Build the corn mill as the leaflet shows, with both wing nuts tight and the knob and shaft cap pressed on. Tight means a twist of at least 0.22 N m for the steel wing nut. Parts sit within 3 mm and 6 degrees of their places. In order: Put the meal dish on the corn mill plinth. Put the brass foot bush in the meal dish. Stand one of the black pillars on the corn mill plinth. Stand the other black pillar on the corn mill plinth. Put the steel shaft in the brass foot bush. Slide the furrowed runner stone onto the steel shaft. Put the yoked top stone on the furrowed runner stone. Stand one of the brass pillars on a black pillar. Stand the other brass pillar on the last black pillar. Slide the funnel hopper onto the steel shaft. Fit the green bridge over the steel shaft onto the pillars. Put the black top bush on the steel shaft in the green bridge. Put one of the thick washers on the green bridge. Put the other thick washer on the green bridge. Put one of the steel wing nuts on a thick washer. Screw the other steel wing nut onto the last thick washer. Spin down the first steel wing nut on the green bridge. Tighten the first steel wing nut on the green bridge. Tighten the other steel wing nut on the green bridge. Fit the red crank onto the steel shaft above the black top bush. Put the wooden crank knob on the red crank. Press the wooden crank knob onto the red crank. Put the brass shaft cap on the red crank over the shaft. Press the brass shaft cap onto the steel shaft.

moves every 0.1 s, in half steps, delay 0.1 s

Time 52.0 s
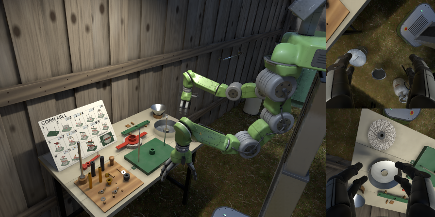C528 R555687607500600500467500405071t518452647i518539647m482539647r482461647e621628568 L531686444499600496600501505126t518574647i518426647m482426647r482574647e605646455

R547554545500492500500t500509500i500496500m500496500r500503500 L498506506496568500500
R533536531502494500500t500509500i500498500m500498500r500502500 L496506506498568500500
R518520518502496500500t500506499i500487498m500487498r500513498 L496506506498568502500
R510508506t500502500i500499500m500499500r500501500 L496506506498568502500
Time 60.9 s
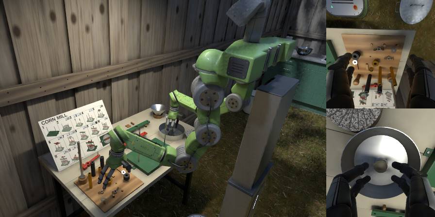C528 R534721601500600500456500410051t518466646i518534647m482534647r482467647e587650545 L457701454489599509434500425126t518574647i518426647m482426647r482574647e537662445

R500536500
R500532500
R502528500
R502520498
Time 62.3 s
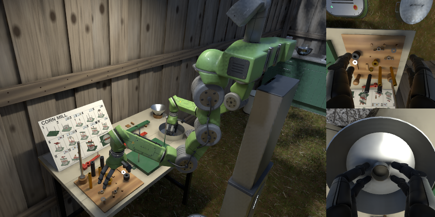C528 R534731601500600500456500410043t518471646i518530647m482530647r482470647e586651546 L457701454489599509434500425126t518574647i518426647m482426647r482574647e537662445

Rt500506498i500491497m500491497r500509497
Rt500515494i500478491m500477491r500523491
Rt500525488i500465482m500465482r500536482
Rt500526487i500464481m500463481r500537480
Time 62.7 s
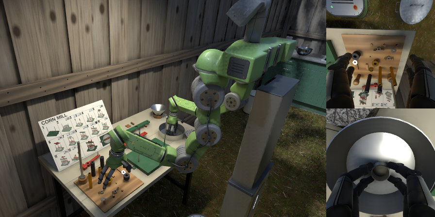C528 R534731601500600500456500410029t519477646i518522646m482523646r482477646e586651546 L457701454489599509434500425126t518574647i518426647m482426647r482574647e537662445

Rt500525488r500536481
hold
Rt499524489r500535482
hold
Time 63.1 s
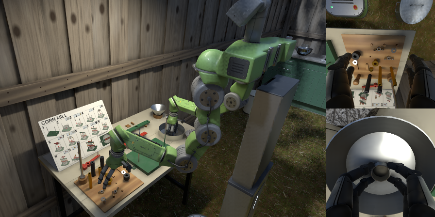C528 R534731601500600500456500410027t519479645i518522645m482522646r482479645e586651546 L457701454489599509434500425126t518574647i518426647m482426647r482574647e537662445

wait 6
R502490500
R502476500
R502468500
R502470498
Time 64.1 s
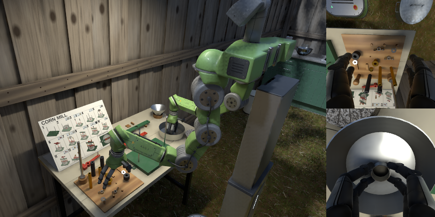C528 R534728601500600500456500410027t519479645i518522645m482522646r482479645e586651546 L457701454489599509434500425126t518574647i518426647m482426647r482574647e537662445

R502478498
hold
hold
hold
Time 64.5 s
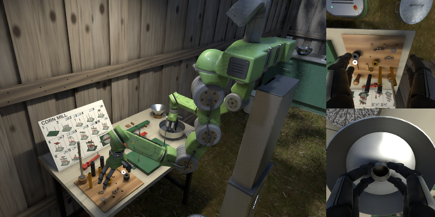C528 R534725601500600500456500410027t519479645i518522645m482522646r482479645e587650545 L457701454489599509434500425126t518574647i518426647m482426647r482574647e537662445

hold
R478480501
R452462503
R432446506
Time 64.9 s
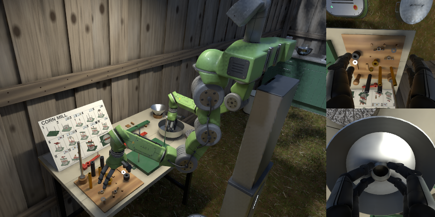C528 R530722601500600500456500410027t519479645i518522645m482522646r482479645e586650546 L457701454489599509434500425126t518574647i518426647m482426647r482574647e537662445

R422440504
R416436506
R416436504
R416436494
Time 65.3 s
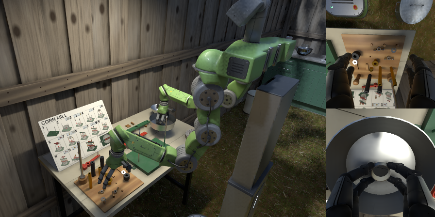C528 R513710602500600500456500410027t519479645i518522645m482522646r482479645e574642552 L457701454489599509434500425126t518574647i518426647m482426647r482574647e537662445

R416438482
R421446462
R429452444
R438464425
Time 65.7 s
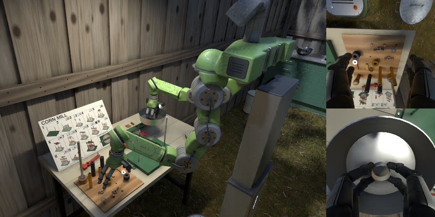C528 R495698597501600500456500410027t519479645i518522645m482522646r482479645e560631554 L457701454489599509434500425126t518574647i518426647m482426647r482574647e537662445

R446472415
R454480407
R460484405
R476498401
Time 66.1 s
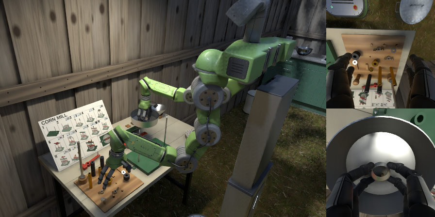C528 R483693578500600501456501410027t519479645i518522645m482522646r482479645e554628547 L457701454489599509434500425126t518574647i518426647m482426647r482574647e537662445

R494510400
R518526404
R536536411
R552548421
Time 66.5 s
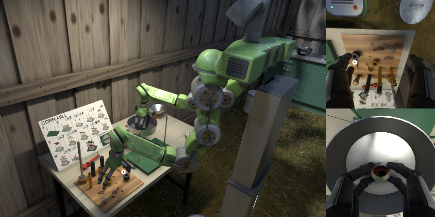C528 R483697557500600501456501410027t519479645i518522645m482522646r482479645e556634536 L456701454489599509434500425126t518574647i518426647m482426647r482574647e537662445

R558550429
R560552433
R555548437498500500500
R545540449
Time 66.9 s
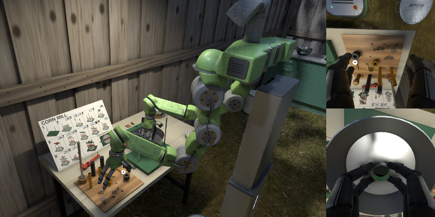C528 R495708541500600501456500410027t519479645i518522645m482522646r482479645e569645527 L457701454489599509434500425126t518574647i518426647m482426647r482574647e537662445

R531526465
R518512484
hold
R502498500i501464482m501464481r501535482
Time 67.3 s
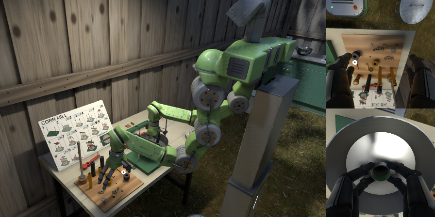C528 R500713535500600500456500410027t519479645i518522645m482522646r482479645e577650524 L457701454489599509434500425126t518574647i518426647m482426647r482574647e537662445

Ri501464482m501464481r501535482
Ri501464482m501464481r501535482
Ri501464482m501464481r501535482
Ri501464482m501464481r501535482
Ri501464482m501464481r501535482
Ri501464482m501464481r501535482
R504504500i501464482m501464481r501535482
R506512500i501464482m501464481r501535482
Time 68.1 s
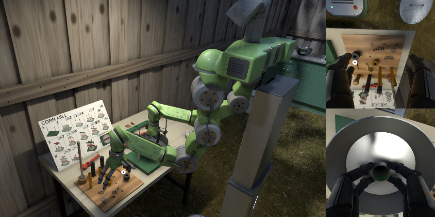C528 R500713535500600500456500410027t519479645i518522645m482522645r482479645e576650524 L457701454489599509434500425126t518574647i518426647m482426647r482574647e537662445

R506516502i501464482m501464481r501535482
R502514502i502464482m502464481r502535482
R500514502502500502500i502464482m502464481r502535482
R500514500i502464482m502464481r502535482
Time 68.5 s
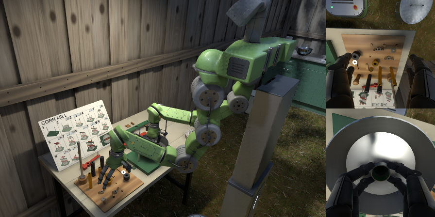C528 R500716535500600500456500410027t519479645i518522645m482522645r482479645e577651524 L457701454489599509434500425126t518574647i518426647m482426647r482574647e537662445

R502510500i502464482m502464481r502535482
R504504500i502464482m502464481r502535482
Ri502464482m502464481r502535482
Ri502464482m502464481r502535482
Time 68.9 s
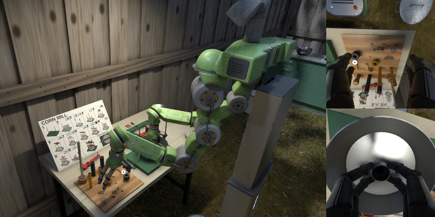C528 R500719535500600501456500410027t519479645i518522645m482522645r482479645e577651524 L457701454489599509434500425126t518574647i518426647m482426647r482574647e537662445

R502498500i502464482m502464481r502535482
Ri502464482m502464481r502535482
R502500500i502464482m502464481r502535482
R502506500i502464482m502464481r502535482
R502512500i502464482m502464481r502535482
R504516500i502464482m502464481r502535482
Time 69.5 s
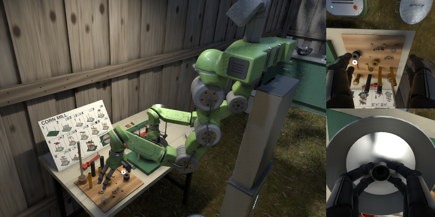C528 R500720535499600501456500410027t519479645i518522645m482522645r482479645e577652524 L457701454489599509434500425126t518574647i518426647m482426647r482574647e537662445

R502516500i502464482m502464481r502535482
R502518500i502464482m502464481r502535482
R502516500i502464482m502464481r502535482
Ri502464481m502464481r502535482
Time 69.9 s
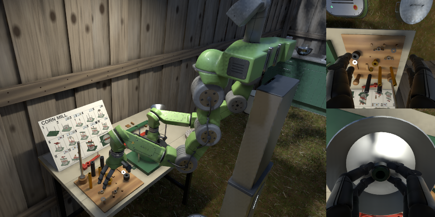C528 R500724535500600501456500410027t519479645i518522645m482522645r482479645e576652524 L457701454489599509434500425126t518574647i518426647m482426647r482574647e537662445

Ri502464482m502464481r502535482
Ri502465482m502464481r502535482
Ri502465482m502464481r502535482
R504500500500500500500t499519493i502472488m502472488r502528488 L500500502t500497500i500503500m500503500r500497500
Rt500506498i501490497m501490497r501510497 L492508514498500498500t500492500i500509500m500509500r500491500
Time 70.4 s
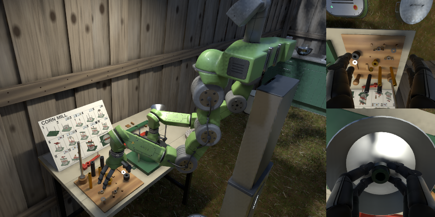C528 R500725535500600500456500410027t519479645i518522645m482522645r482479645e576652524 L456701454489599509434500425126t518574647i518426647m482426647r482574647e537662445

Rt500499500i500500501m500501500r500499500 L485520530496500494500t500488500i500512500m500512500r500488500
Rt500499500i500501500m500501500r500499500 L475532545494500492500t500489500i500511500m500511500r500489500
R502502502t500499500i500501500m500501500r500499500 L467540555492500492500t500492500i500511500m500511500r500489500
Rt500498500i500502500m500502500r500499500 L467542557492500492500t500494500i500511500m500511500r500489500
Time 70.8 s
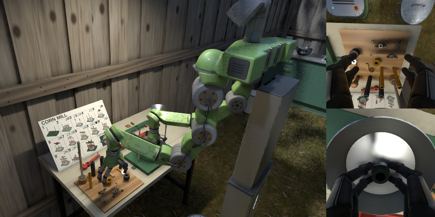C528 R500725535500600500456500410031t519477646i518523646m482524646r482476646e576652524 L452707461494600506434500425106t518561647i518439647m482439647r482561647e532661446

R502496502t500494500i500506500m500505500r500494500 L471538551494500492500t500495500i500511500m500511500r500489500
R502476500t499489500i500511500m500510500r500489500 L479526538496500494500t500495500i500511500m500511500r500489500
R502450502t499491501i500511501m500510501 L487516524496500498500t500493500i500511500m500511500r500489500
R500430510500502500500t500495501i500506501m500506501r500494501e496478504 L496506512t500492500i500511500m500511500r500489500e492500506
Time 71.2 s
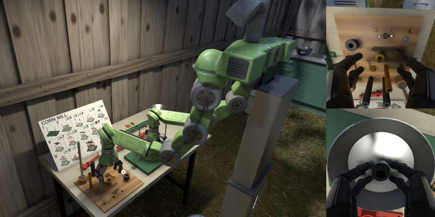C528 R500722535500600500456500410046t519469646i518531646m482530646r482470646e576652524 L446714470500600501434501425086t518554647i518452647m482452647r482548647e521659451

R497424522500506500500i500501501 Lt500491500i500512500m500512500r500488500
R489424544500510500500i500499500 Lt500491500i500512500m500512500r500488500
R483426564502514502500 Lt500491500i500512500m500512500r500488500
R480428572502516502500 Lt500492500i500512500m500512500r500488500
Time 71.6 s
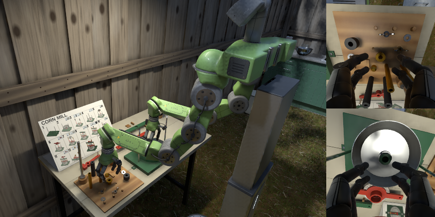C528 R498706542499600501451500413052t519466647i518534647m482535647r482465647e575648526 L446715471500600500434500425062t518543647i518466647m482466647r482534647e520659451

R478430575502516502500 Lt500489500i500505500m500506500r500495500
R480430574502516500500 Lt500488500i500506500m500506500r500494500
R484428572502516502500 Lt500488500
R492430574502516502500 Lt500497499i500507499m500507499r500493499
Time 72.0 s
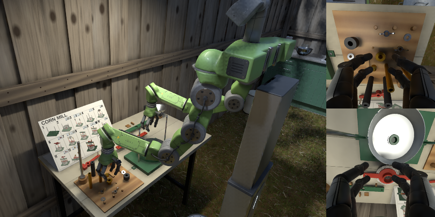C528 R493691558498600502441500420052t519466647i518534647m482534647r482466647e568641532 L445715471500600500434500425040t518530647i518474647m482475647r482526647e520659451

R506438580502518502500 Lt500489497i500519494m500519494r500481494
R530456581502520502500 Lt500498499i500502499m500502499r500498499
R556478575504520502500 Lt500490498i500510497m500510497r500490497
R575500564504520502500 Lt500501502i500490503m500490503r500510503
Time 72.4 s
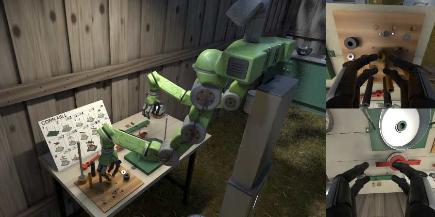C528 R496680575496600504430500429052t519466647i518534647m482534647r482466647e566634540 L445715471500600500434500425021t518522645i518485644m482485644r482515644e520659451

R589514552504518502500 Lt500501501
R593524546502516502500
R593528542502516500500
R591528542504516500500 Li500499500r500501500
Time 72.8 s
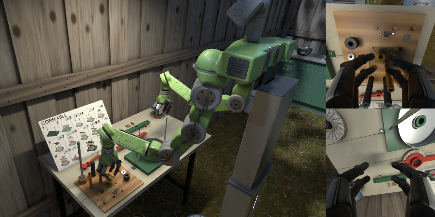C528 R514683587494600506421499438052t519466647i518534647m482534647r482466647e578640541 L446715471500600500434500425029t518523646i518478647m482478647r482522647e520659451

R591528542504516500500
R591528542502514500500
R591528542502514500500
R591528542502516500500e544514491
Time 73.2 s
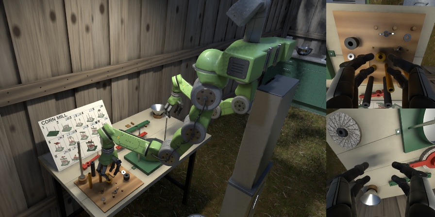C528 R533689596494599509415500448052t519466647i518534647m482534647r482466647e590646539 L446715471500600500434500425030t518523646i518477647m482477647r482523647e520659451

R593528542504516500500e540512489
R593526542504516500500e536512491
R591526542502516500500e530512493
R589526542502516500500e526510495
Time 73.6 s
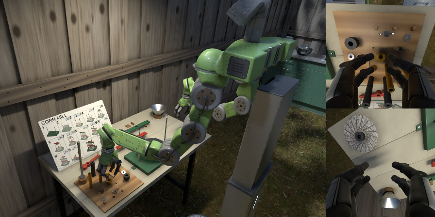C528 R553695606495599511409500458052t519466647i518534647m482534647r482466647e599649537 L446715471500600500434500425030t518523646i518477647m482477647r482523647e520659451

R583526538504514500500
R565518529504510500500
R544512519502508500500
R522506507
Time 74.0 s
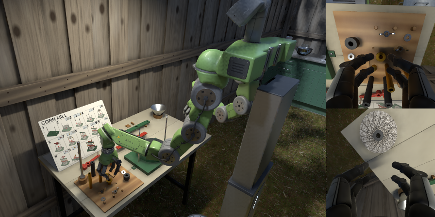C528 R569700613495599513406500467052t519466647i518534647m482534647r482466647e604651536 L446715471500600500434500425030t518523646i518477647m482477647r482523647e520659451

R508500502
hold
hold
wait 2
L500516500
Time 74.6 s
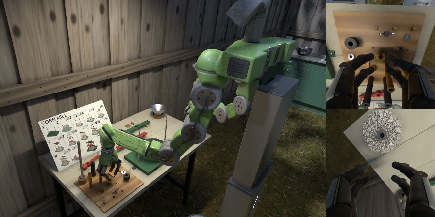C528 R570701614496599513405500468052t519466647i518534647m482534647r482466647e605651536 L446715471500600500434500425030t518523646i518477647m482477647r482523647e520659451

L500532498500500498500
R500500498 L500538498
L500534498
L502528498
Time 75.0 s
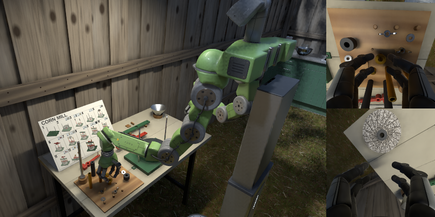C528 R570701614496599513405500468052t519466647i518534647m482534647r482466647e605651536 L445720471501600500434501425030t518523646i518477647m482477647r482523647e519659452

L502518500
L502510500
hold
hold
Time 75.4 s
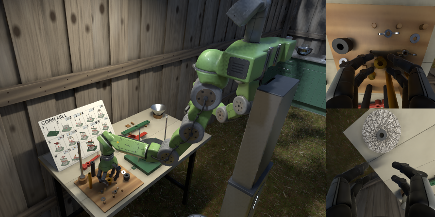C528 R570701614496599513405500468052t519466647i518534647m482534647r482466647e605651536 L445725471501600500434501425030t518523646i518477647m482477647r482523647e519659452

hold
Lt500496500i500505500m500505500r500495500
hold
Lt500496500i500505500m500505500r500495500
Lt500496500i500505500m500505500r500495500
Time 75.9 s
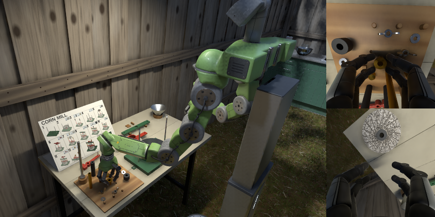C528 R570701614496599513405500468052t519466647i518534647m482534647r482466647e605651536 L445725471501600500434500425022t518519646i518481647m482481647r482519647e520659452

Lt500496500i500505500m500505500r500495500
Lt500496500i500505500m500505500r500495500
Lt500496500i500505500m500506500r500495500
Lt500496500i500504500r500496500
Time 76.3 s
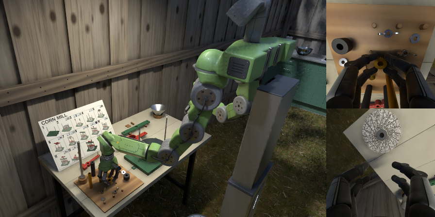C528 R570701614496599513405500468052t519466647i518534647m482534647r482466647e605651536 L445725471501600500434500425013t518515646i518486647m482486647r482514647e520659452

Lt500496501
Lt500499499i500504498m500505498r500495498
Lt500496498i500509496m500510496r500490496
Lt500493496i500513494m500514494r500487494
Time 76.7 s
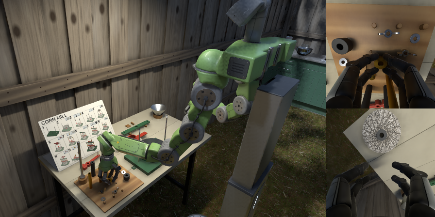C528 R570701614496599513405500468052t519466647i518534647m482534647r482466647e605651536 L445725471501600500434500425008t518512647i518488647m482489647r482512647e520659452

Lm500512494
hold
Li500510496m500510495
Lm500509496
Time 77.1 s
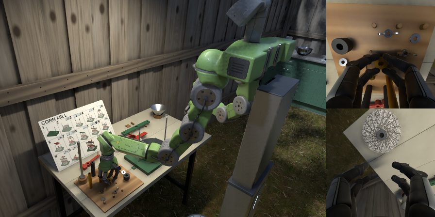C528 R570701614496599513405500468052t519466647i518534647m482534647r482466647e605651536 L445725471501600500434500425006t519512646i518490646m482491645r482511646e520659452

hold
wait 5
L502490498
L502474498
L502466500
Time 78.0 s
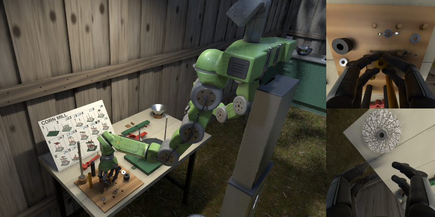C528 R570701614496599513405500468052t519466647i518534647m482534647r482466647e605651536 L445725471501600500434500425006t519512646i518490646m482491646r482511646e520659452

L502466500
L500476500
hold
hold
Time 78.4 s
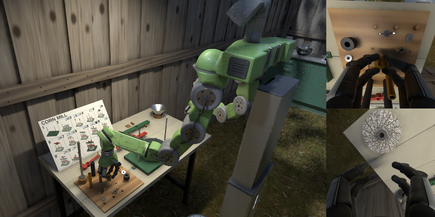C528 R570701614496599513405500468052t519466647i518534647m482534647r482466647e605651536 L445718471500600500434500425006t519512646i518490646m482491646r482511646e520659451

hold
L524488511
L549478527
L569470538
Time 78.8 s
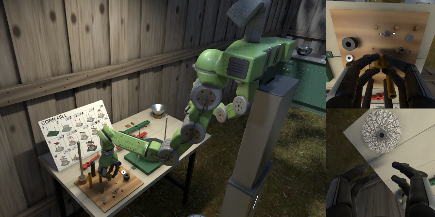C528 R570701614496599513405500468052t519466647i518534647m482534647r482466647e605651536 L447717472501600500434501425006t519512646i518490646m482491646r482511646e521659452

L581466546
L585464550
L585466550
L585466550t499493497m501508497r501488495
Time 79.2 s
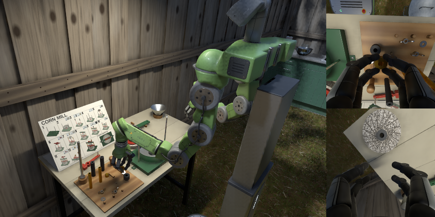C528 R570701614496599513405500468052t519466647i518534647m482534647r482466647e605651536 L463710482500600500434500425006t519512646i518490646m482491646r482511646e532661451

L585466550
L585464550
L585464548
L585466550
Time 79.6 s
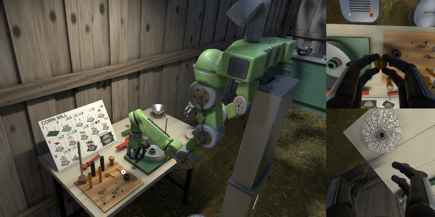C528 R570701614496599513405500468052t519466647i518534647m482534647r482466647e604651536 L481703493500600500434499425006t518511646i518490646m482490646r482511646e541660449

L583470556
L576478566
L562488577502500498500
L538504587
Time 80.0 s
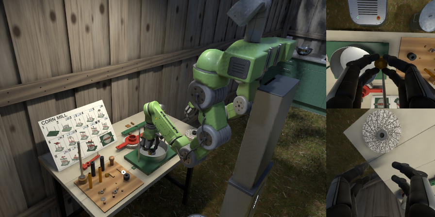C528 R570701614496599513405500468052t519466647i518534647m482534647r482466647e604651536 L498697505500600500434499425006t518511646i518490646m482490646r482510646e544657448

L516520594
L496532594
L486534586
R502498498 L488526566
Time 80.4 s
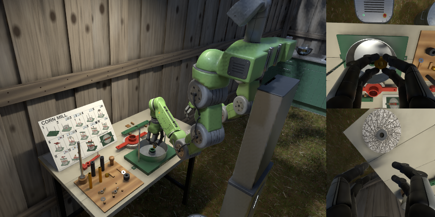C528 R570701614496599513405500468052t519466647i518534647m482534647r482466647e604651536 L502701524500600499434500425006t518511646i518490646m482490646r482510646e539656460

L491518544
L496508520
hold
L500498498
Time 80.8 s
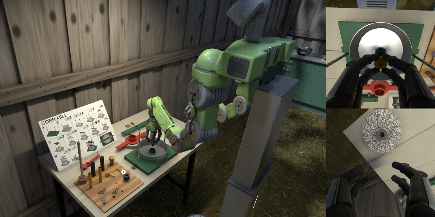C528 R570701614496599513405500468052t519466647i518534647m482534647r482466647e605651536 L500705535501600500434500425006t518511646i518490646m482490646r482510646e535656468

hold
hold
hold
hold
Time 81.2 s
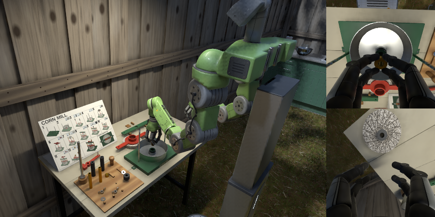C528 R570701614496599513405500468052t519466647i518534647m482534647r482466647e605651536 L500705535500600500434501425006t518511646i518490646m482490646r482510646e535656468

hold
L500498496
hold
hold
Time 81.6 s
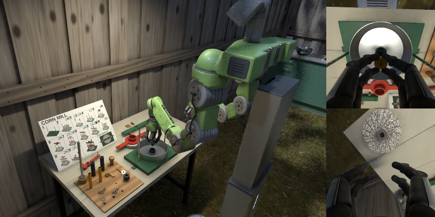C528 R570701614496599513405500468052t519466647i518534647m482534647r482466647e605651536 L500705535500600500434501425006t518511646i518490646m482490646r482510646e535656468

hold
L502510496506500508500
L506522494514500516500
L508528492516500520500
L508526492519500522500
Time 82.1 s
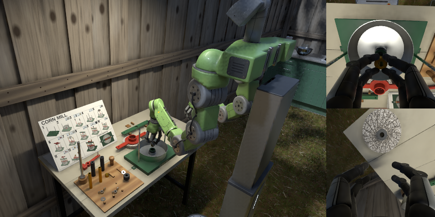C528 R570701614496599513405500468052t519466647i518534647m482534647r482466647e605651536 L500708535495600505434500425006t518511646i518490646m482490646r482510646e538658464

L506520494516500518500
L504516494512500514500
L502514496
L500510498t500492496i501509496m501509496
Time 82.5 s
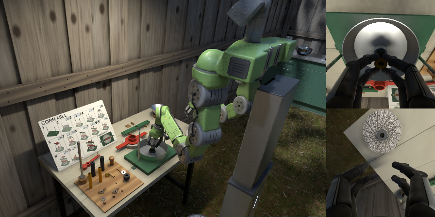C528 R571701614496599513405500468052t519466647i518534647m482534647r482466647e605651536 L501712534482597516434500425005t518511646i518490646m482490646r482510646e543661455

L500506498
hold
L504500496
L502498496498500498500
